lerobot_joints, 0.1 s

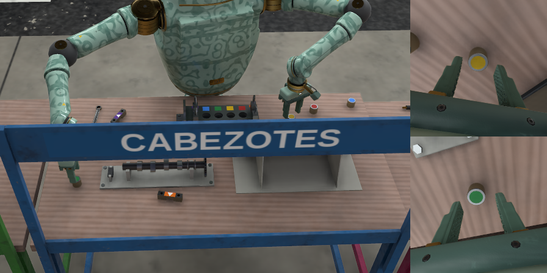R joints 78 78 -83 73 -118 94 -105, 432 -592 65, -1 0 -100, 95 -32 -1, 48. L joints 105 50 -122 126 -123 78 -113, 372 215 50, -1 0 -100, 22 -98 0, 47. Torso joints 333. Base. Camera 1639 -571 1359, -67 24 -70, 32 95 1
{"right_j1.pos": 78.0, "right_j2.pos": 77.6, "right_j3.pos": -82.9, "right_j4.pos": 73.1, "right_j5.pos": -118.4, "right_j6.pos": 93.8, "right_j7.pos": -104.5, "right_grip.pos": 43, "left_j1.pos": 105.4, "left_j2.pos": 49.7, "left_j3.pos": -121.8, "left_j4.pos": 125.5, "left_j5.pos": -122.5, "left_j6.pos": 78.3, "left_j7.pos": -113.3, "left_grip.pos": 42, "t1.pos": 333.0, "forward.pos": 0.0, "left.pos": 0.0, "turn_left.pos": 0.0}

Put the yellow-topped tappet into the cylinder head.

{"right_j1.pos": 78.0, "right_j2.pos": 77.6, "right_j3.pos": -82.9, "right_j4.pos": 73.1, "right_j5.pos": -118.4, "right_j6.pos": 93.8, "right_j7.pos": -104.5, "right_grip.pos": 43, "left_j1.pos": 103.0, "left_j2.pos": 49.1, "left_j3.pos": -122.5, "left_j4.pos": 124.3, "left_j5.pos": -125.1, "left_j6.pos": 76.7, "left_j7.pos": -111.0, "left_grip.pos": 42, "t1.pos": 333.0, "forward.pos": 0.0, "left.pos": -0.1, "turn_left.pos": 0.0}
